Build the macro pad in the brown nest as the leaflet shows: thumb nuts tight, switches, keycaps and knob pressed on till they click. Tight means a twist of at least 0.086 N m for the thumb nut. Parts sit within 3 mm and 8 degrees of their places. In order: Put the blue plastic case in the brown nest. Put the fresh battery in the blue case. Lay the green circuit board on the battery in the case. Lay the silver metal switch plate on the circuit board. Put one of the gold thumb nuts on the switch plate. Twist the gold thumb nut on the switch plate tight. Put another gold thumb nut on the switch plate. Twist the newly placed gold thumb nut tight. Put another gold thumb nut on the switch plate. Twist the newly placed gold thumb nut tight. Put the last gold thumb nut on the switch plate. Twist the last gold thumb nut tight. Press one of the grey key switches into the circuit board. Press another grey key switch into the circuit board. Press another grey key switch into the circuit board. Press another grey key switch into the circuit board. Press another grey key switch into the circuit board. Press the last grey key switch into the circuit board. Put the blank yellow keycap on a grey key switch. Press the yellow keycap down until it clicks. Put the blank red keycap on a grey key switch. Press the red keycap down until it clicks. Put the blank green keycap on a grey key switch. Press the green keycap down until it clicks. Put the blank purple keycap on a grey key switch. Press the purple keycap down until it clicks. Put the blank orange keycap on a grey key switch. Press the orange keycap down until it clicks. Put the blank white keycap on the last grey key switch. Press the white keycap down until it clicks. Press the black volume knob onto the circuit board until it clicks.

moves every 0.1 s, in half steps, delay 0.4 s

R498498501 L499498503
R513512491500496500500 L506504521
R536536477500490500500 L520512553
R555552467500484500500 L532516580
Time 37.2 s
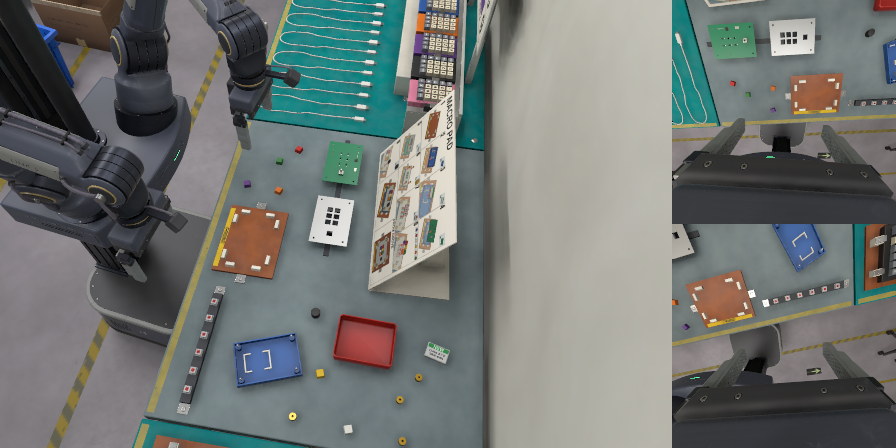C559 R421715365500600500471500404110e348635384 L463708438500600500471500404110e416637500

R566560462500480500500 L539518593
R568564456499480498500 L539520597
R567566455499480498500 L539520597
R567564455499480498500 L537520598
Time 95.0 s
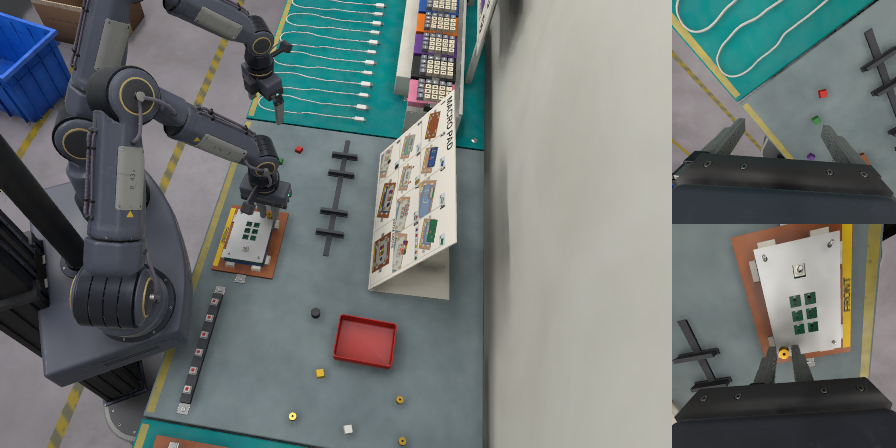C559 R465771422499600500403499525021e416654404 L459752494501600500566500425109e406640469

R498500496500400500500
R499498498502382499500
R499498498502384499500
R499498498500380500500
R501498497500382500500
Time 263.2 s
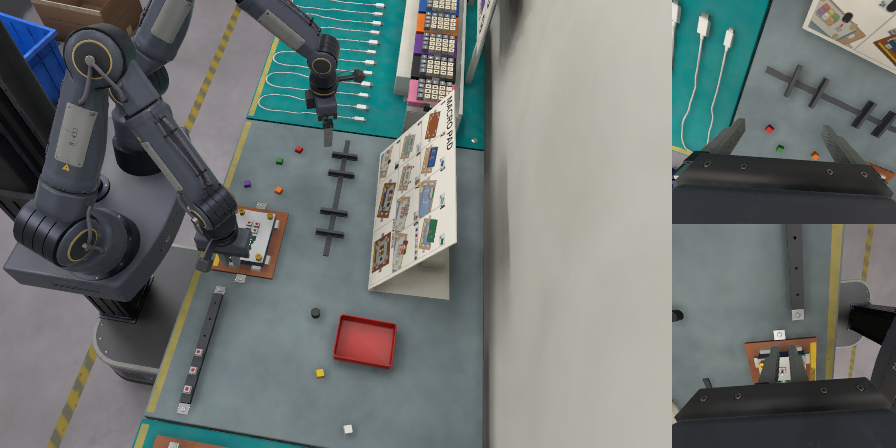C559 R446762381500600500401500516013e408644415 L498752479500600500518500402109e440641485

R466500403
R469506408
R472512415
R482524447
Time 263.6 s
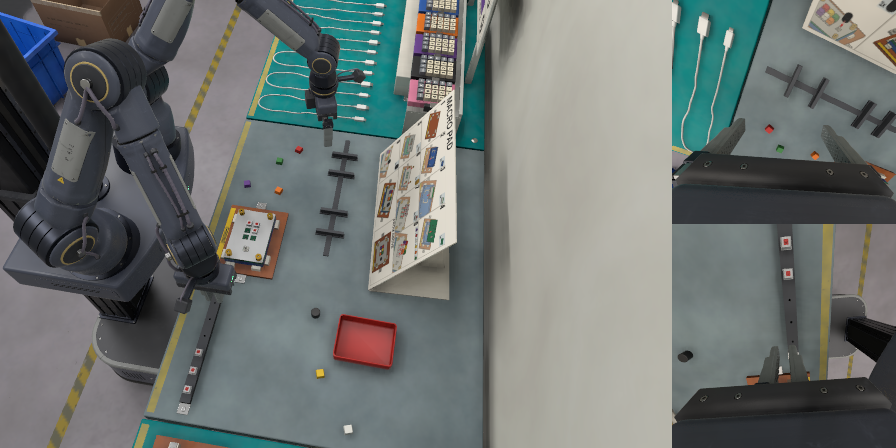C559 R439762360500600500401500516013e416639398 L498752479500600500518500402109e440640485

R488532472e530518458
R495526491
R499514498
R499506503
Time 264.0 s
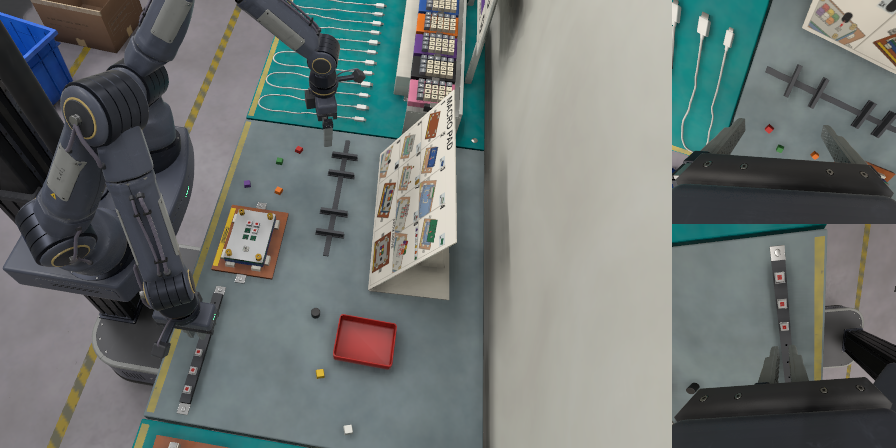C559 R433763340500600501401500516013e421638379 L498752479500600500518500402109e440640485

R498502501
hold
hold
hold
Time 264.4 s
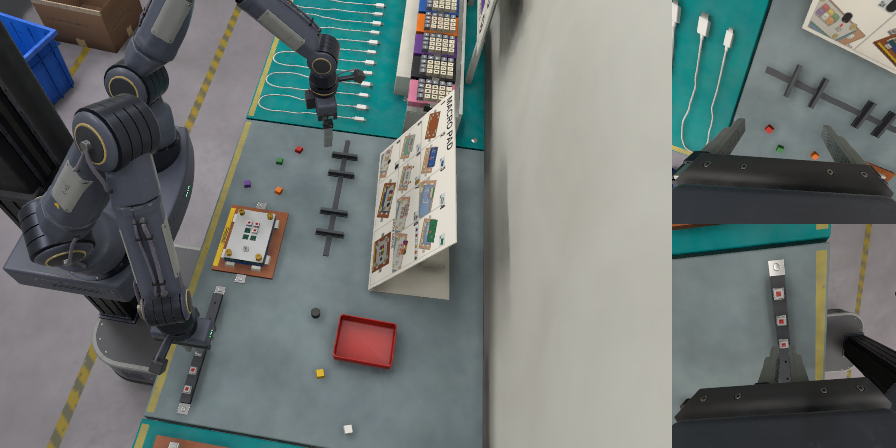C559 R432769336500600500401500516013e425640372 L498752479500600500518500402109e440640485

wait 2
R498514501
R498528501
R499526498
R499516498
R498508501
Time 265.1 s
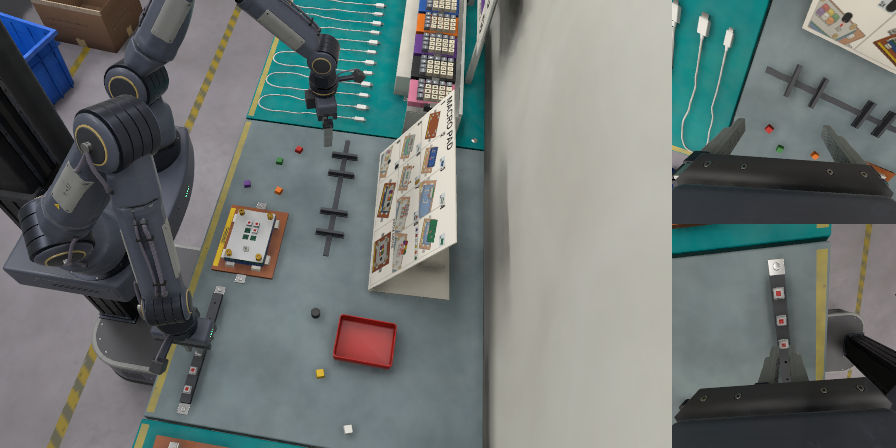C559 R432769337500600500401500516013e425641372 L498752479500600500518500402109e440640485

R498504501
hold
hold
R497498499500500500487
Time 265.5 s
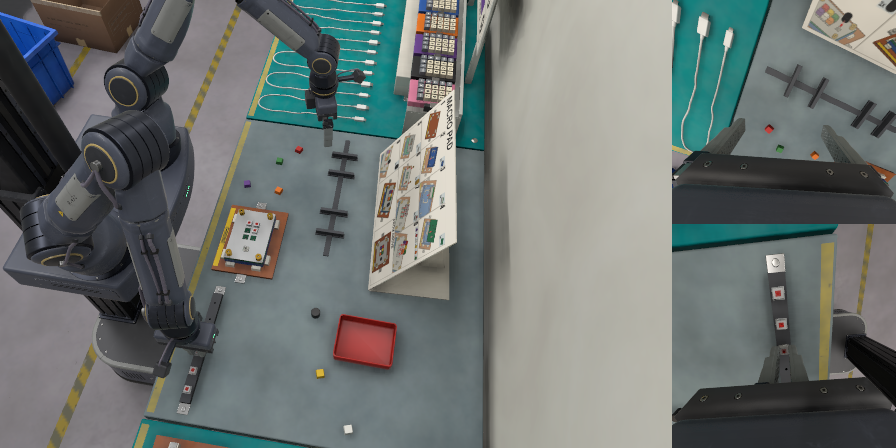C559 R432774336500600500401500516013e428643367 L498752478500600500518500402109e440640485

hold
R498500501
hold
hold
hold
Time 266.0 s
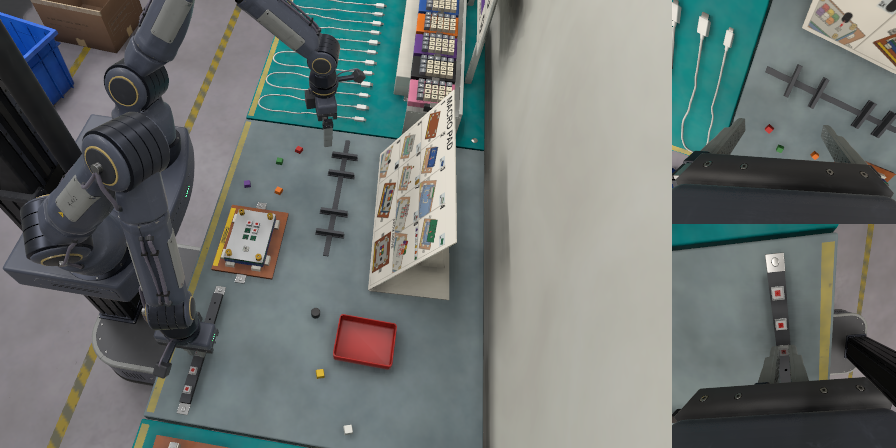C559 R432775336500600500401500516012e429644366 L498752479500600500518500402109e440640485

R498464501
R500430509
R508434541
R517456572
R523480594
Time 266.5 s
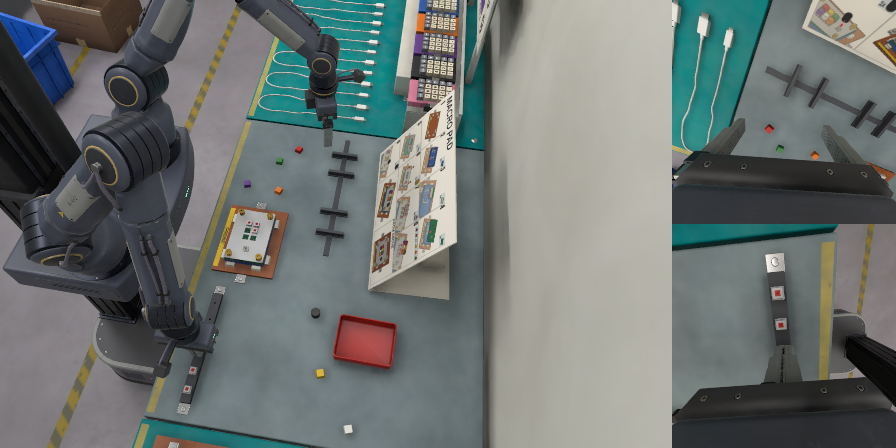C559 R432774336500600500401500516003e429644366 L498752478500600500518500402109e440640485

R527492605e472508602
R526498608e470514599
R525500606e464516588
R525500606e460520584
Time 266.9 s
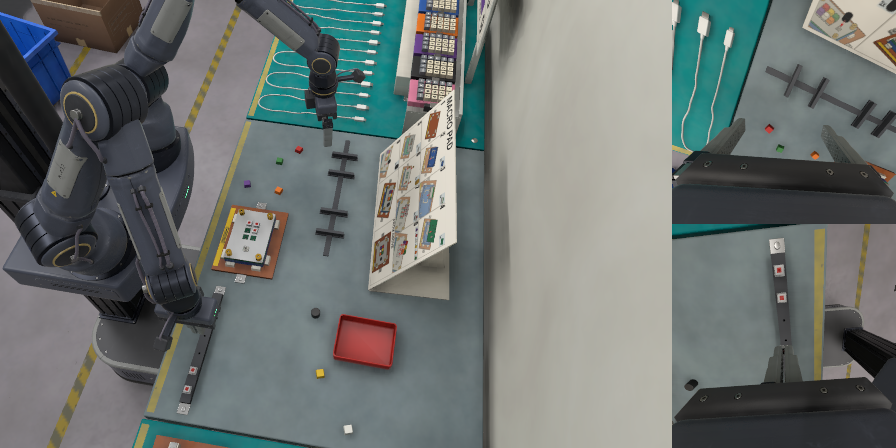C559 R435762347500600500401500516003e419637383 L498752479500600500518500402109e440640485

R527500610e456524581
R527498610e456524572
R526498608e459526564
R526500608e460530559
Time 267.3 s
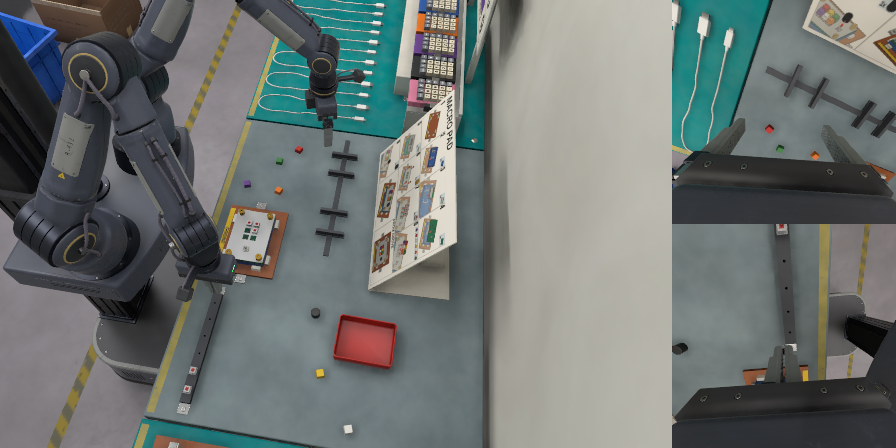C559 R441762371500600499401500516003e412640405 L498752479500600500518500402109e440640485

R525502602e467532550
R522506587e480530540
R517514563e492526529
R509518536
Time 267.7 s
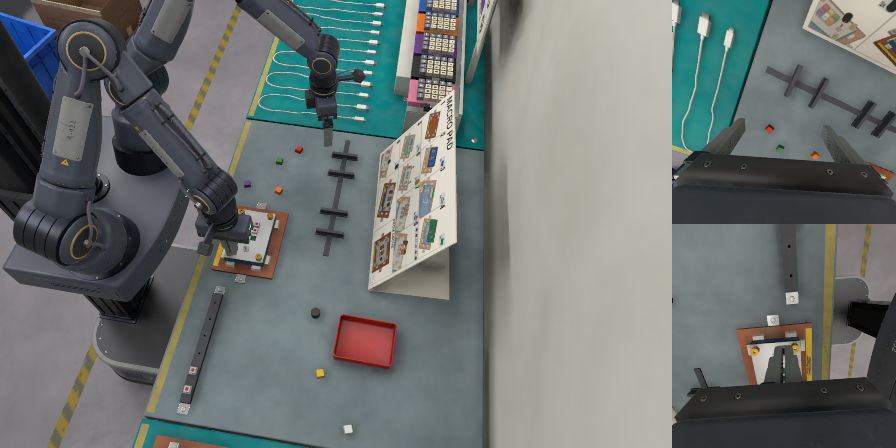C559 R447762394500600499401500516003e402646422 L498752479500600500518500402109e440640485

R502518513
hold
hold
hold
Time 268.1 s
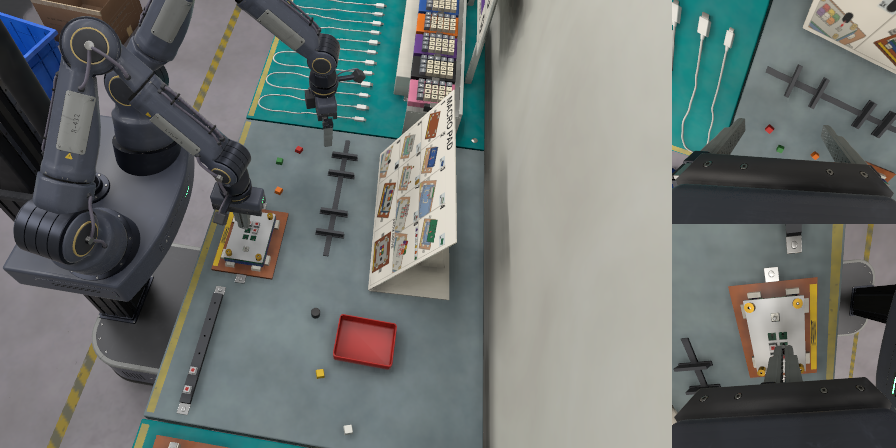C559 R451764412500600499401500516003e397653432 L498752479500600500518500402109e440641485

hold
hold
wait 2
R497500499
hold
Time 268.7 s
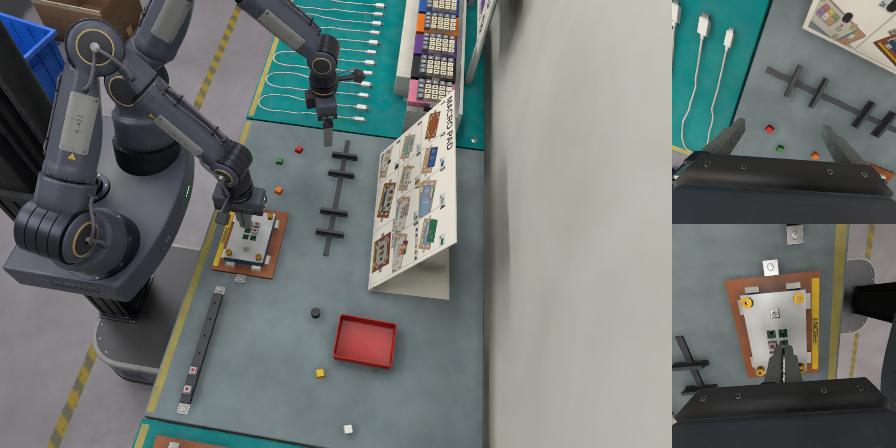C559 R452766412500600500401500516003e398654433 L498752479500600500518500402109e440641485

hold
hold
R499510498
R497522499
R497522499
R499516498
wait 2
R497498499
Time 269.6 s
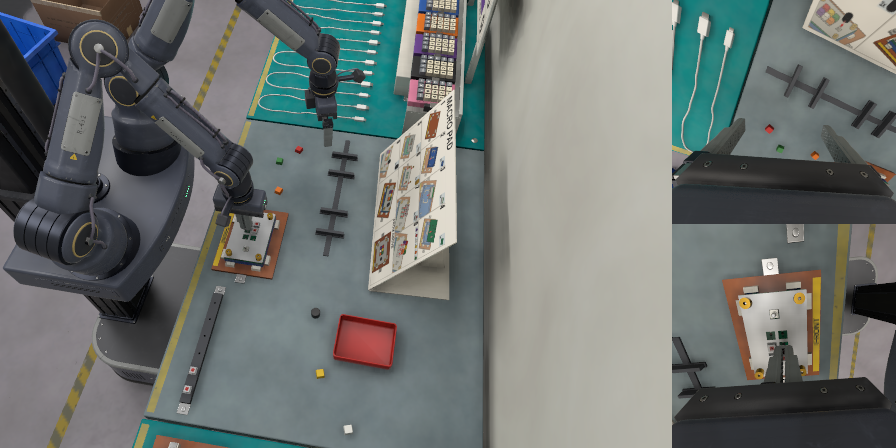C559 R452768412500600500401500516003e399655433 L498752479500600500518500402109e440641485

hold
R497500499
R497504499
R497510499
R499512498
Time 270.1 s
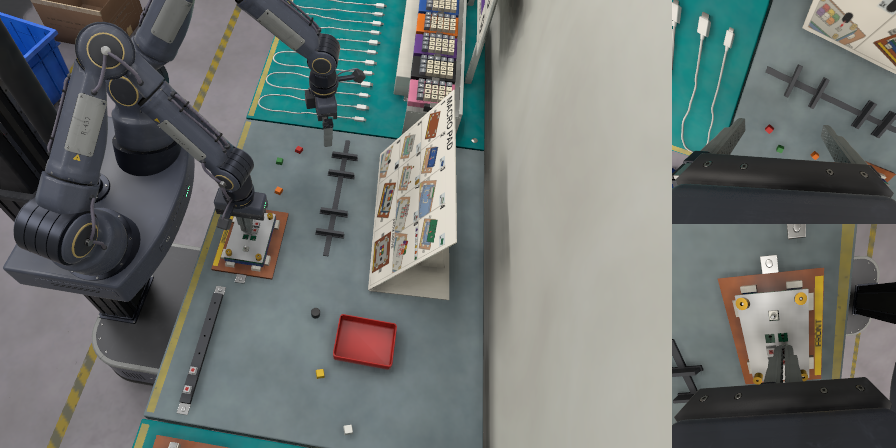C559 R452771412500600500401500516003e401656433 L498752479500600500518500402109e440641485

R499516498
hold
hold
R497506499
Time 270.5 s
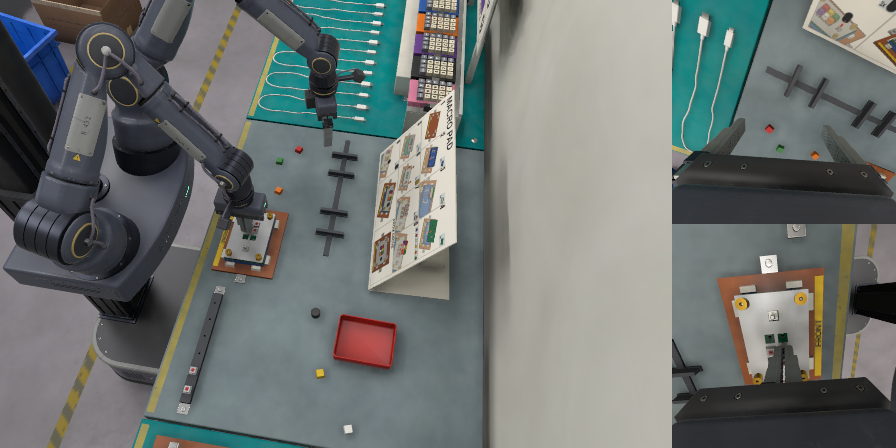C559 R452771412500600500401500516003e401656433 L498752479501600500518500402109e440640485

R497500499500500500510
R497498499500500500507
hold
hold
hold
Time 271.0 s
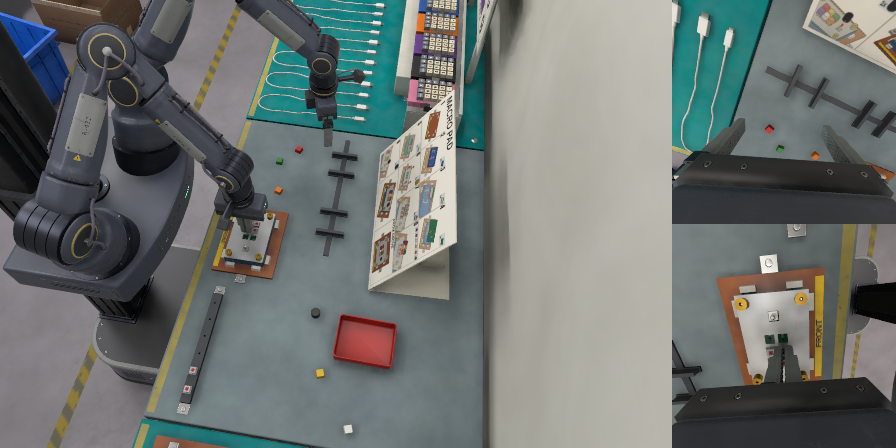C559 R452771412500600500401500516003e401656433 L498752479500600500518500402109e440641485

hold
hold
hold
R496466488
